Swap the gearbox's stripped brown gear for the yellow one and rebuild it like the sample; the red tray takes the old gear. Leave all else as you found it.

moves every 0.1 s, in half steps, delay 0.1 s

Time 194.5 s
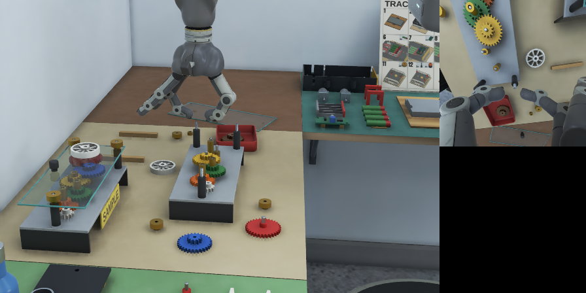C522 R488622599500600500405500531028t500473658i530624658m500524660r470621660e546472590

R484522605500516500500i500502498
R483522603500516500500
R483524603500516500500
R484530601499514502500
R485536599501514503500
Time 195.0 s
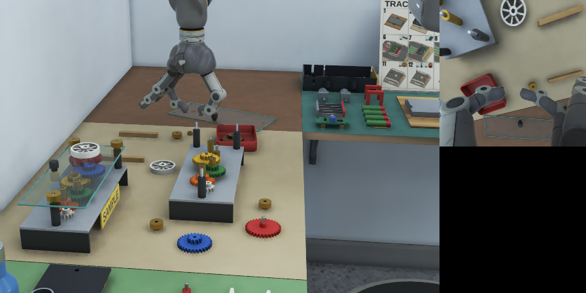C522 R484629628501600500411501545028t500473658i530623659m500524660r470624658e541480607

R488552585502516501500
R489564564500516500500
R494562538499514502500
R498548516501510503500
R500526504501506503500
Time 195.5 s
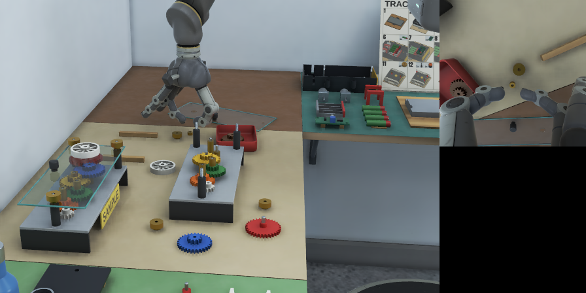C522 R481644646501600499418501557028t500473658i530623659m500524660r470624658e537496620

R499508497
hold
hold
R500506500
R499512497
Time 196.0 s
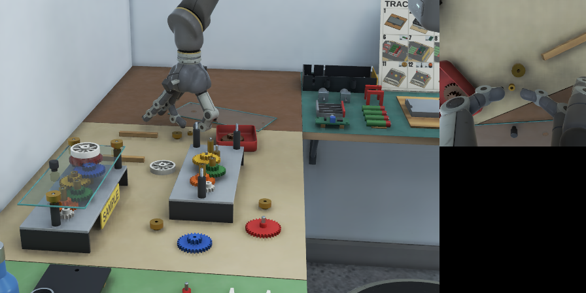C522 R481646646500600500419500558028t500473658i530623659m500524660r470624658e536499620

R501512498
R501510498
hold
hold
hold
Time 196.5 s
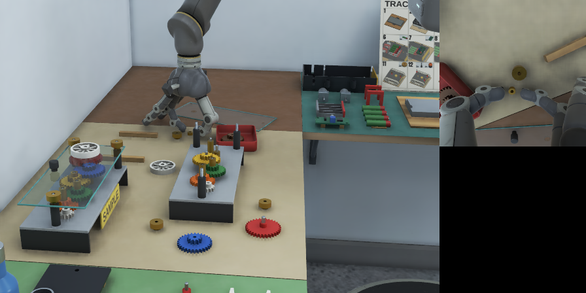C522 R481649645500600500419500558028t500473658i530623659m500524660r470624658e536501620

hold
R500502500t500505500i500502498m500494500
hold
Rt500505500
Rt500504500m500494500
Rt500503500m500494500
Rt500503500
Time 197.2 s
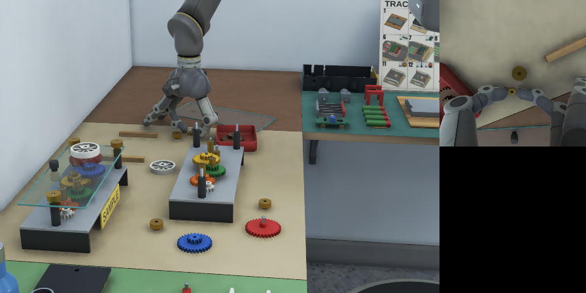C522 R481649645500600500419500558016t500478658i530622660m500518661r470624658e536502620

Rt500504499m500494499
Rt500504499m500494499
Rt500505500
Rt500500499m500499499
Rt500501498i500501499m500496497r500498501
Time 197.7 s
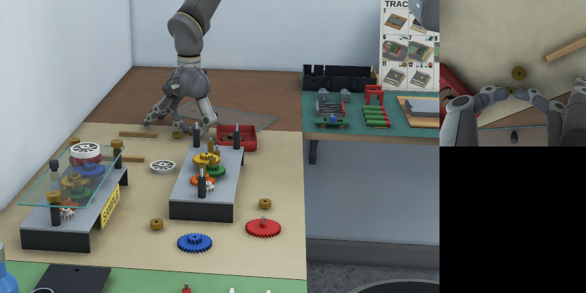C522 R481649645500600500419500558006t500482658i530622660m500511660r470624658e536502620

Rt500502498i500496503m500495497r500494505
R500496500t500503499i500494505m500495498r500492507
R502488501i500494505r500494505
R500484500i500496503r500496503
R500484500t500504498i500497502r500496502
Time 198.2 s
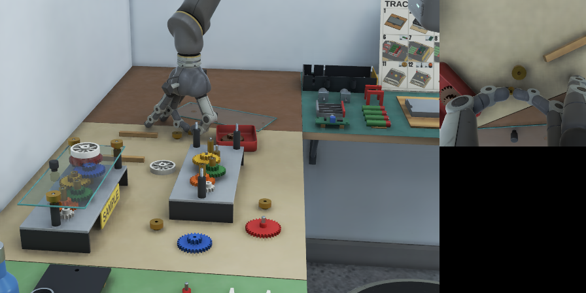C522 R481647645500600500419500558005t500482658i530614666m500510660r470615665e536500620

R500490500r500497502
Ri500498501r500497502
Ri500497502r500494504
Ri500496502r500495503
R500494500i500496503
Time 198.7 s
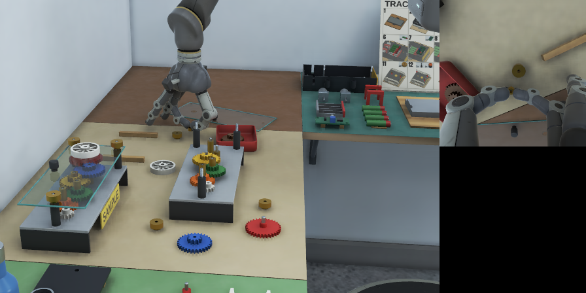C522 R481646645500600500419500558005t500482658i530610668m500511660r470610669e536499620

R500466496500494500500i500496502r500498501e503474486
R502436488500486500500i500497502r500497501e511444481
R507418464500484500500i500499500e518426475
R509416441501484498500i500498501r500497502
R511432419501484498500r500497502
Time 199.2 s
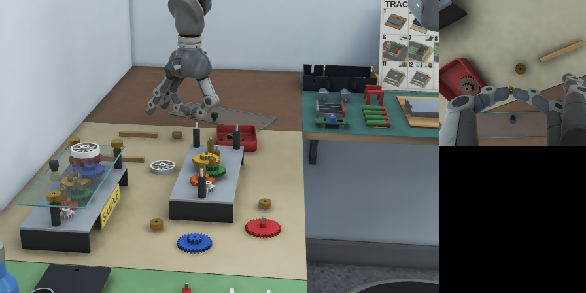C522 R482634642499600500414499552005t500482658i530605672m500511660r470603672e539488616

R515452401501484498500
R517468391501484498500i500498501r500498501
R516476389501484498500
R518482389499484497500
R518484389498486499500i500498501r500499500
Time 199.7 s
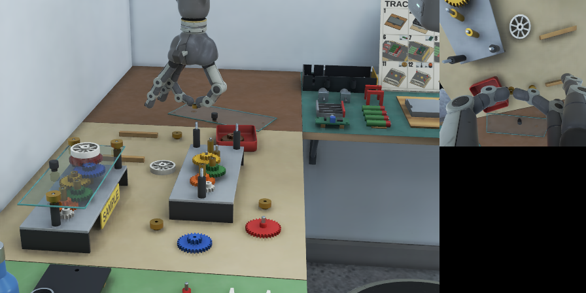C522 R486621615499600501407499538005t500482658i530603673m500511660r470601674e544473600

R517484391500486500500
R518482389501484498500
R516486389501484498500
R517494391498484499500
R516514399498484499500
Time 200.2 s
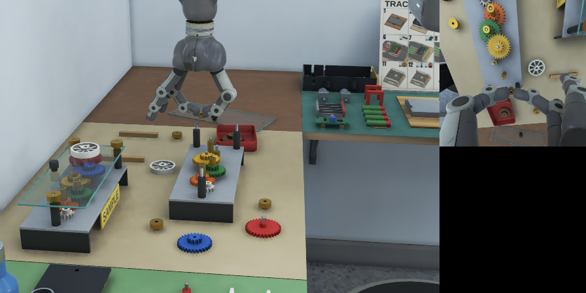C522 R491616582500600500403500522005t500482658i530601674m500511660r470599674e550468580

R513536413500486500500
R508550443500488500500
R505548476500488500500
R501528496
R499508502
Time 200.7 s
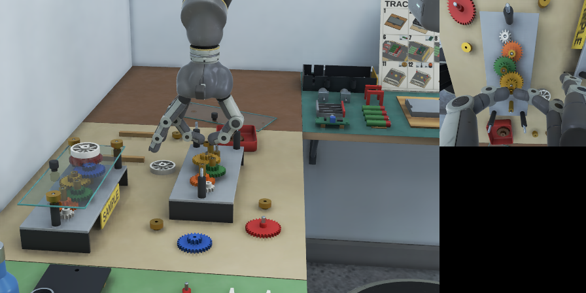C522 R493626566500600501401500511005t500482658i530601674m500511660r470600674e548475572

hold
hold
R500500500
R500502500
R500506500
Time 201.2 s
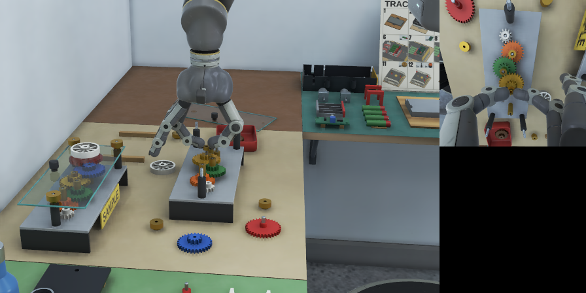C522 R493627566500600500401500510005t500482658i530601674m500511660r470600674e548475573

R498508499
R500510500
R500510500
R500508500
hold
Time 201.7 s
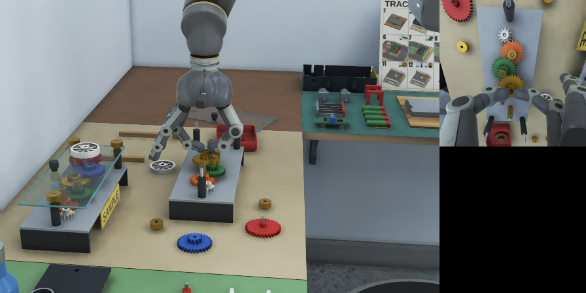C522 R493629566500600500401500510005t500482658i530601674m500511660r470600674e547477573

hold
Rt500503498i500499500
Rt500501499m500498499
R499498502t500499500i500501500m500501500
R500494500500498500500t500498500i500501500m500502500
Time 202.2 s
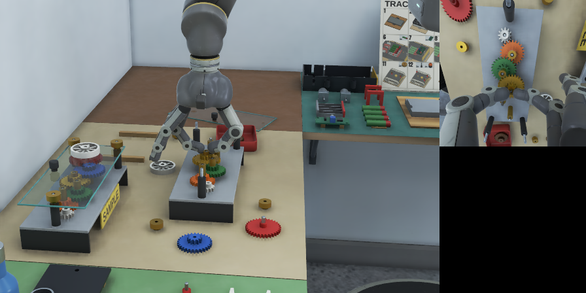C522 R493629566500600500401500510005t500482658i530600674m500511660r470600674e547477573

R499480491t500497500m500504500
R499466474500498500500t500494500i500505497m500509500r500506497
R497472439500496500500t500491500i500514491m500512500r500515491
R495488404500494500500t500494500i500515490r500516490
R495498387500494500500i500515489r500516489
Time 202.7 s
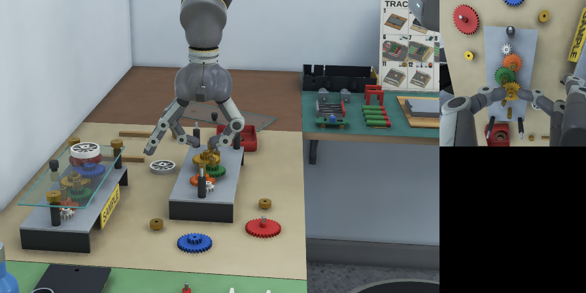C522 R492624553500600500400500507024t500474658i530612667m500522660r470611667e550476566

R495500383500494500500i500511491r500512491
R494498385500494500500i500508493r500509493
R494502385500496500500i500505496
R493516386500496500500i500503498
R495534394500494500500
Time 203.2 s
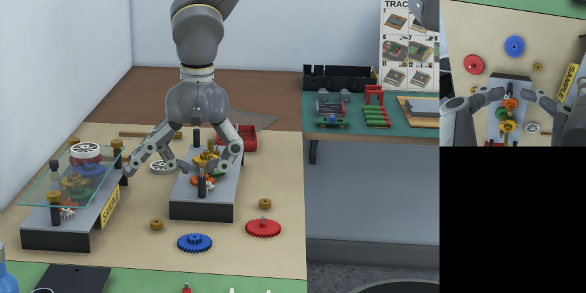C522 R491624524500600501400500503028t500473658i530624658m500524660r470624657e554483553

R495562415497494501500
R497582439497494501500
R497578467
R498558489497496501500
R500532500
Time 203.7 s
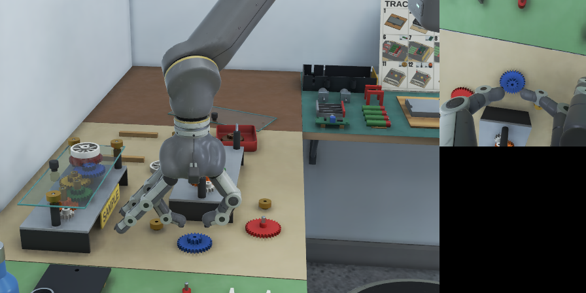C522 R490642506501600501400501498028t500473658i530625657m500524660r470624657e554505542

hold
R499500502499500502500
hold
R500500500499498502500
R500500500500486500500
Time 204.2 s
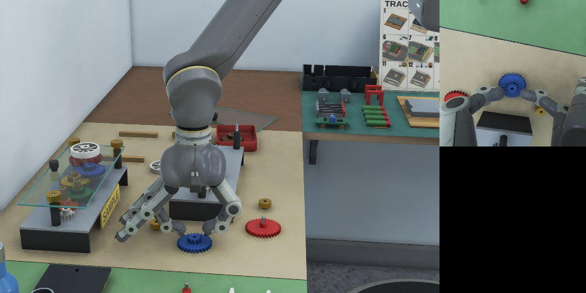C522 R490644506500600500400500497028t500473658i530625657m500524660r470624657e553508542

R499500502500472500500
R497502501500466500500
R500504500500468500500
R499510502500480500500
R499516502
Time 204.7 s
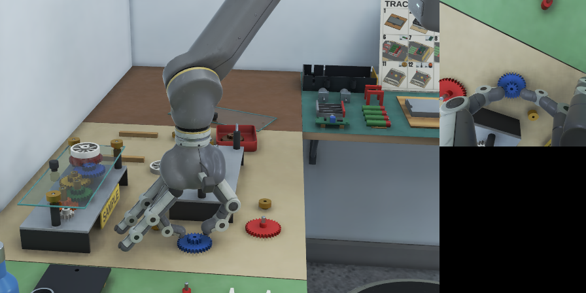C522 R490645506500600500404500472028t500473658i530625657m500524660r470624657e552509544

hold
hold
hold
R502500501
Rt500505500m500495500
R500502500
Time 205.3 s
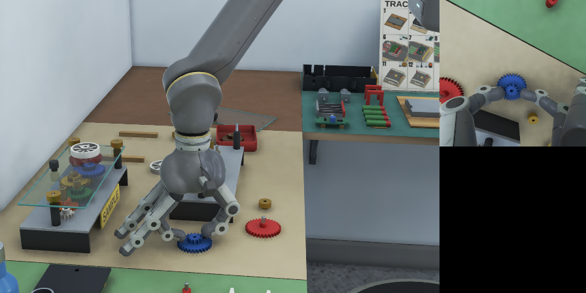C522 R490647507500600500404500471028t500473658i530625657m500524660r470624657e551510544

Rt500505500m500495500
Rt500504500m500495500
R500500500t500499499m500498499
Rt500501498i500498501m500495497r500499501
Ri500496504r500496504
